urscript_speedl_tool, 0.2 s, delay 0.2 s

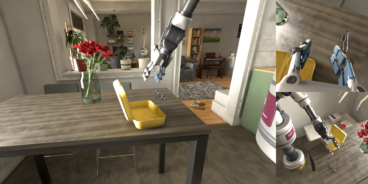R 75 159 751, -36 84 40, 91 22 36, 68. Camera 321, -1 31 95, 100 2 0

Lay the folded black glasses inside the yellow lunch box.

speedl(in_tool([0.060, 0.162, 0.081, -0.36, 0.34, -0.15]), a=5)
rq_move(111)
